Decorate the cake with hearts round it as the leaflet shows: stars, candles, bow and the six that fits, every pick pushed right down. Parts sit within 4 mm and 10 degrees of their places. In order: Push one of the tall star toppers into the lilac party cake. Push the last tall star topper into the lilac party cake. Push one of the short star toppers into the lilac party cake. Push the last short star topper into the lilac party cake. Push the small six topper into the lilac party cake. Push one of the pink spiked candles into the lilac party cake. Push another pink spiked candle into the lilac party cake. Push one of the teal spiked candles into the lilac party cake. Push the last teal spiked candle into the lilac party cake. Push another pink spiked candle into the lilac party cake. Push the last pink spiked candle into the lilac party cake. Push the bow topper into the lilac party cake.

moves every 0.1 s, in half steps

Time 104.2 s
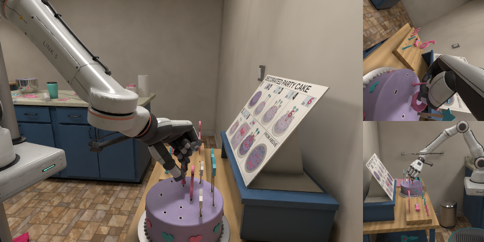C516 R504574378554584497523488597000t524552654i526578657m509562600r486558589l470556580e390461378

R496506500
R498504500t500501500i500499500
Rt500499500i500501500
R498500500t500498500i500502500
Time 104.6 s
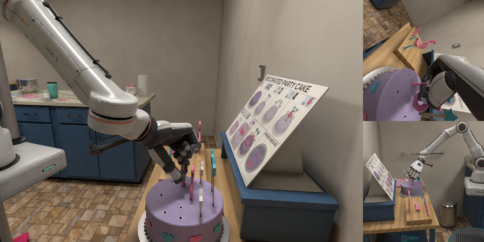C516 R504575378554584497523488597000t524552655i526578657m509562600r486558589l470556580e391461378

Rt500497500i500502500
Rt500497500i499503500
Rt500496500i499507500m500500502r500500502l500500502
Rt500498500m500500503r500500503
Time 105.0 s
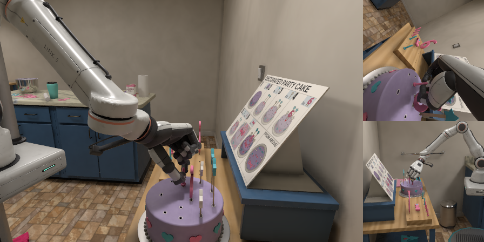C516 R504576378554584497523488597003t524548655i525583657m509562600r486558589l469556581e391461378

Rm499500503l500500502
Rm499500503r499499502l500500502
Rr499499502
Rm500500502r500499502l501499501
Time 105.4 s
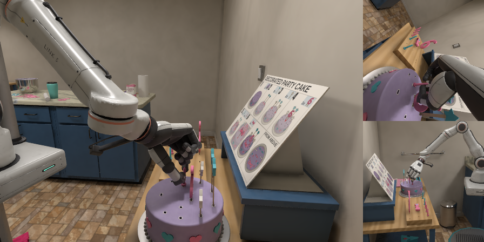C516 R504576378554584497523488597006t524547655i525587657m509562604r486557593l469556584e391461378

R496496500l501499501
R494494500
R494494500
R492492500
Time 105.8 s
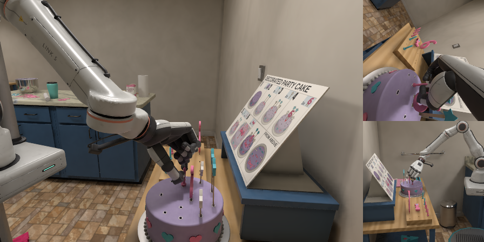C516 R504575378555584497523488597006t524547655i525587657m509562605r486557594l470555584e390461378

R488490502
R480482505
R472472507t501499500
R470468515498506502500
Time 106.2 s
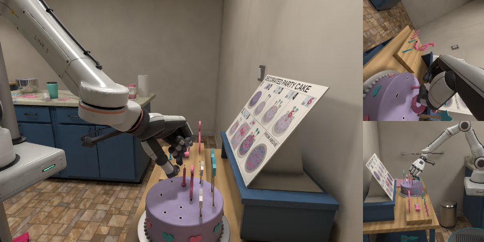C516 R499570380555584497523488597006t524547655i525587657m509562605r486557594l470555584e386458380

R471472529494512504500t500499500
R473476553492518504500
R476480577490522506500
R478486593490522506500
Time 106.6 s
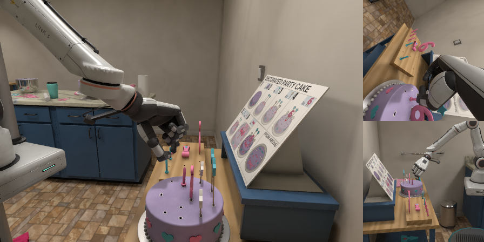C516 R494566392549586484538496593007t524546655i525587657m509562605r486557594l470555584e374452388

R481492601490522502500
R483500604490522500500
R485506606490520498500
R489510608492520496500
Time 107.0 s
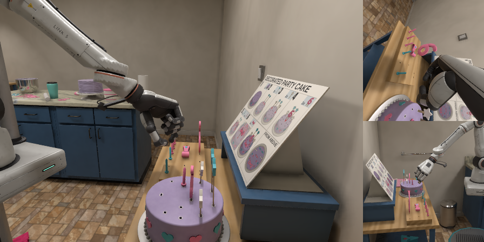C516 R491567414545584469553503585007t524546655i525587657m509562605r486557594l470555584e366450396

R491512604494520494500
R493516606494518492500
R495516604494518490500
R497518606496520486500
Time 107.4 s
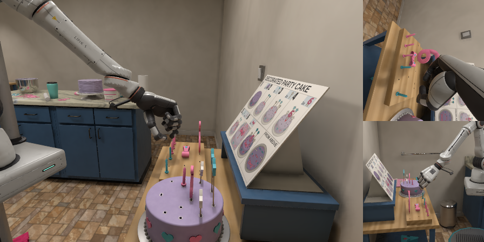C516 R489572437543580458566504575007t524546655i525587657m509562605r486557594l470555584e369451404

R497520604498518484500
R499524598498516482500
R498528588499516480500
R500528570500514484500
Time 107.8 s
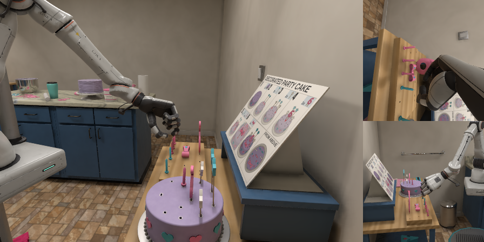C516 R489578457546573450576496565007t524546655i525587657m509562605r486557594l470555584e378456418

R501524546500510488500
R501522530500508490500
R501520520500504494500
R500514510
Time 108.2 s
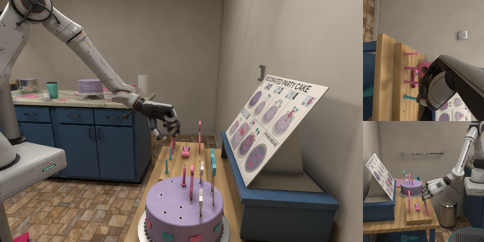C516 R490582463547571447580493560007t524546655i525587657m509562605r486557594l470555584e382461427

R500508502502500498500
hold
R498502498
hold
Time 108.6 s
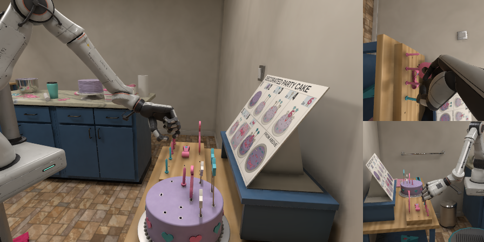C516 R490583463547571447580492560007t524546655i525587657m509562605r486557594l470555584e383462428

hold
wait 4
R500498496
hold
hold
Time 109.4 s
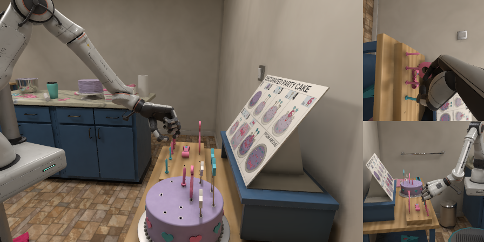C516 R490583463547571447580492560007t524546655i525587657m509562605r486557594l470555584e383462427

hold
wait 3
R500510498
R502520496498498500500
R504526494
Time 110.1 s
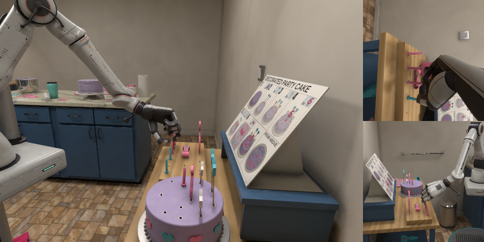C516 R491586463548570447579492561007t524546655i525587657m509562605r486557594l470555584e385463428

R504524492t500503500i500496499
R502520494t500505500i500494499
R500512496502500500500
Rt500503500i501495500
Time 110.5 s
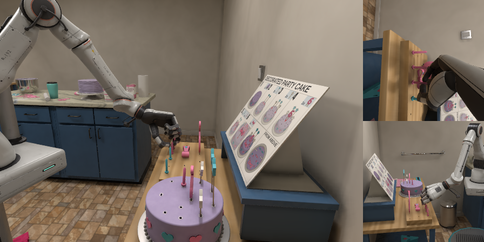C516 R492591462547570447579492561000t524551654i526582657m509562605r486557594l470555584e387465430

Rt500503500i501495500
Ri501495500
Rt500503500i500495500
Rt500500499i500499499r500500499
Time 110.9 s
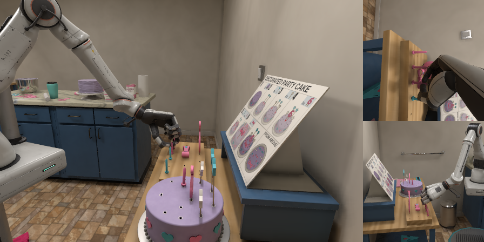C516 R492591462548571447579492561000t524552655i526578658m509562605r486557594l470555584e387465430

Rm500500498r500501497l500501498
Rm500500496l500501497
R498490498t501502500i500498500m500500496r500501497
R498480498i500498500m500500497l501500498
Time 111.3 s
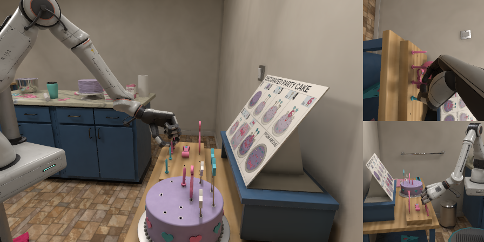C516 R492589462548570447579492561000t524552655i526578657m509562601r486558590l469556581e387465430

R500470498r500500498
R500464498t500502499
R498460498
R498454494500498502500
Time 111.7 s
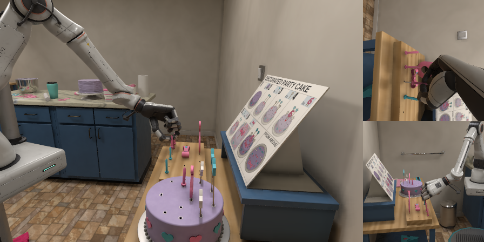C516 R491582462548571448579492561000t524552655i526578657m509562600r486558589l470556580e383462426

R493442480500488506500
R489428462502478510500
R484424440502474512500
R482426424502472512500
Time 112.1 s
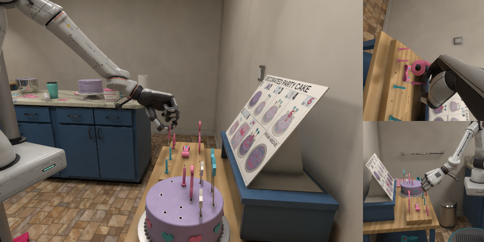C516 R489567453551574456568497573000t524552655i526578657m509562600r486558589l470556580e372453412

R484432414502472510500
R488438406502474508500
R493448400502476506500
R495460396502480506500
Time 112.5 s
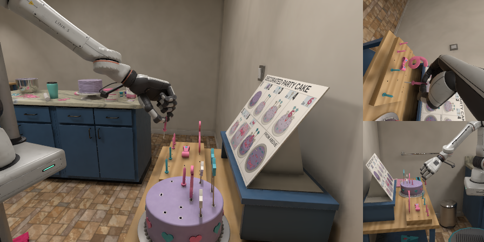C516 R487553434555577469551498586000t524552655i526578657m509562600r486558589l470556580e355448398

R499474392500482504500
R503482388500482504500
R511490388500482504500
R515496386500482502500
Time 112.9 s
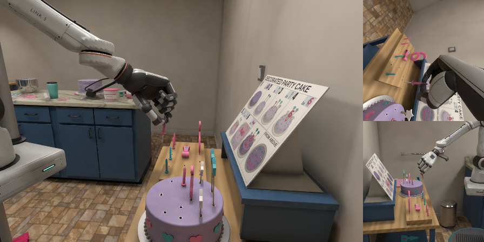C516 R488549413558578477539498592000t524552655i526578657m509562600r486558589l470556580e351448395

R519506389500482502500
R523510387500480502500
R525518387502478502500
R527522389504476500500
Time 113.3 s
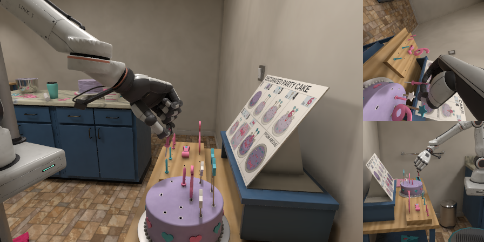C516 R494551388562578490521496598000t524552655i526578657m509562600r486558589l470556580e363449391

R527526391504476496500
R527530395504474494500
R527536397504472492500
R528538407502474490500
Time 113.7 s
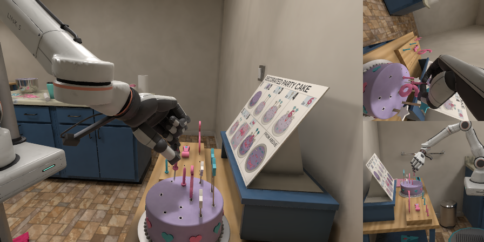C516 R499556369566575504502493600000t524552655i526578657m509562600r486558589l470556580e382457376

R522532427502480490500
R517526446500484492500
R509520464500490494500
R505516476500496496500
